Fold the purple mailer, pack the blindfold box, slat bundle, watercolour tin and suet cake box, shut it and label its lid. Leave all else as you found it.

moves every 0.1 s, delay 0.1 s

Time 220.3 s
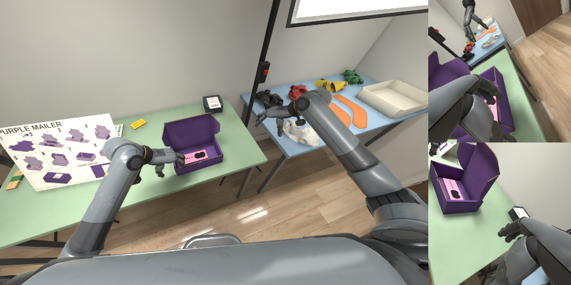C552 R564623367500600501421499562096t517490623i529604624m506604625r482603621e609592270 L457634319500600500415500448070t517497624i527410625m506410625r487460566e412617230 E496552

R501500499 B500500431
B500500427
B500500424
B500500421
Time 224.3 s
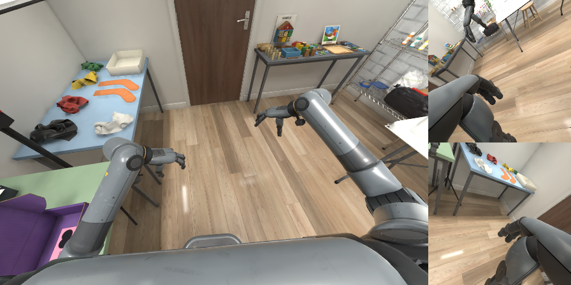C552 R564623367500600501421499562096t517490623i529604624m506604625r482603621e609592270 L456634319500600500415500448070t517497624i527410625m506410625r487460566e411617230 E496552

B440500500
B446500500
B453500500
B461500500
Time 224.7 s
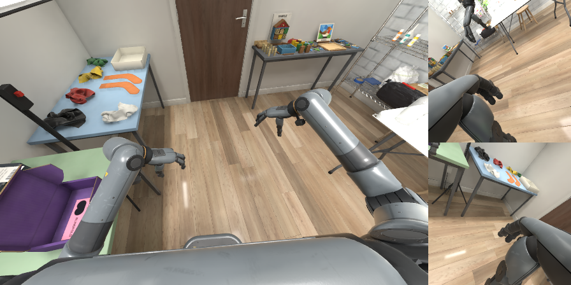C552 R564623367500600501421499562096t517490623i529604624m506604625r482603621e609592271 L456634320500600500415500448070t517497624i527410625m506410625r487460566e411617230 E496552

B471500500
B482500500
hold
B499500505
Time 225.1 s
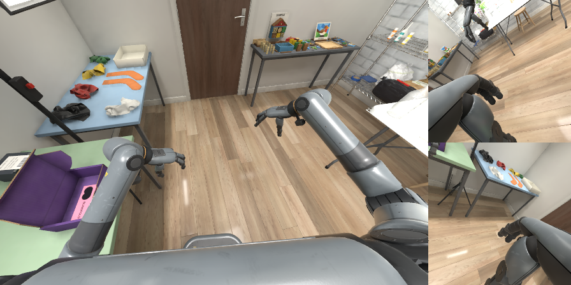C552 R564622367500600501422499562096t517490623i529604624m506604625r482603621e609592271 L456634320500600500415500447070t517497624i527410625m506410625r487460566e411617231 E496552

B500500514
B500500527
L499499498 B500500537
R498499500 B500500546
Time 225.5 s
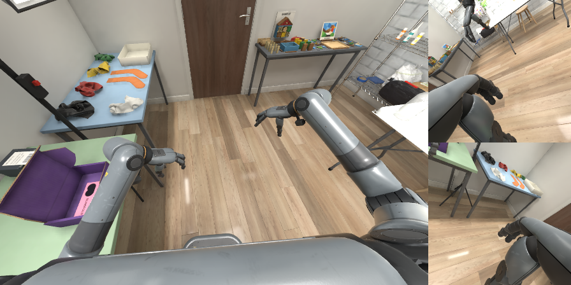C552 R564623367500600501422499562096t517490623i529604624m506604625r482603621e609592270 L456634319500600500415500448070t517497624i527410625m506410625r487460566e411617229 E496552

R498500501 B500500554
L499501500500499500500 B501500561
R499500500 L499500500 B500500567
B500500572
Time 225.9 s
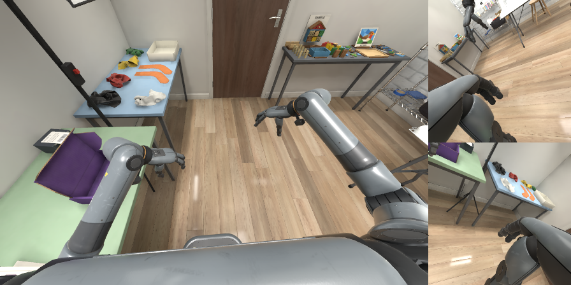C552 R563623367500600501421499562096t517490623i529604624m506604625r482603621e609592270 L456634319500600500415500447070t517497624i527410625m506410625r487460566e411617229 E496552

B500500577
B500500580
B500500582
L500500499 B500500582
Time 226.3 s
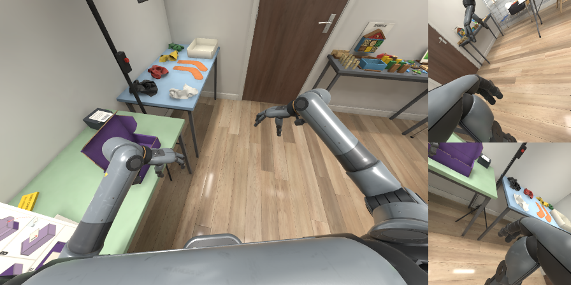C552 R563623367500600501421499562096t517490623i529604624m506604625r482603621e607592274 L456634319500600500415500447070t517497624i527410625m506410625r487460566e411617226 E496552

B500500580
B500500577
B500500573
L500500500 B500500567
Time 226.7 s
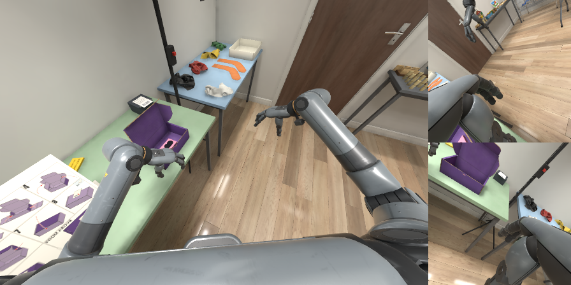C552 R563623367500600501421499562096t517490623i529604624m506604625r482603621e609592270 L456634319500600500415500447070t517497624i527410625m506410625r487460566e411617229 E496552

B500500561
B500500553
B500500545
L501500500 B500500535
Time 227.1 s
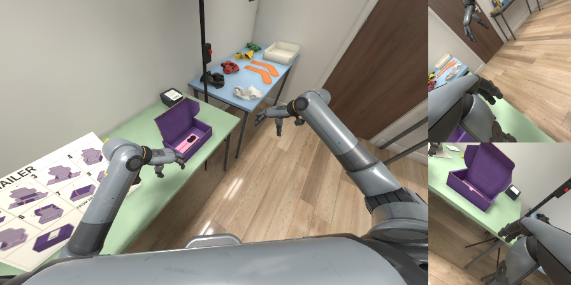C552 R563623367500600501421500562096t517490623i529604624m506604625r482603621e609592270 L456634319500600500415500447070t517497624i527410625m506410625r487460566e411617229 E496552

R501500500 B500500525
R502500499 B500500514
L501499500
hold
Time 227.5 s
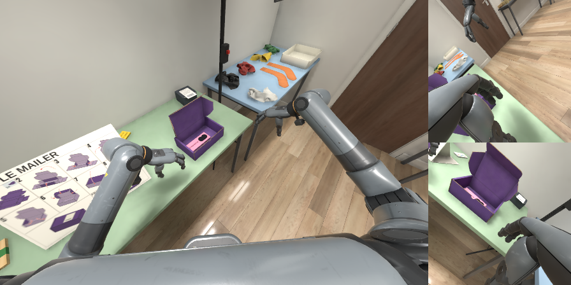C552 R564623367500600501421500562096t517490623i529604624m506604625r482603621e609592270 L456634319500600500415500447070t517497624i527410625m506410625r487460566e412617229 E496552

hold
hold
L500500500500501500500
hold
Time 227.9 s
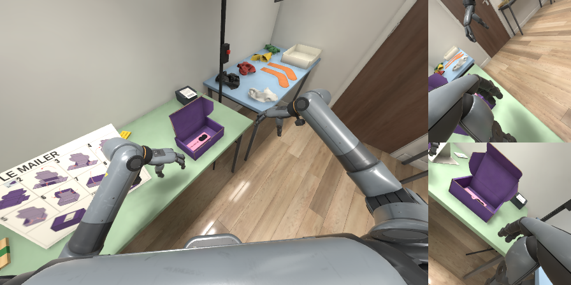C552 R564623367500600501421499562096t517490623i529604624m506604625r482603621e609592270 L456634319500600500415500447070t517497624i527410625m506410625r487460566e411617230 E496552

hold
E504499
E520498
E549496
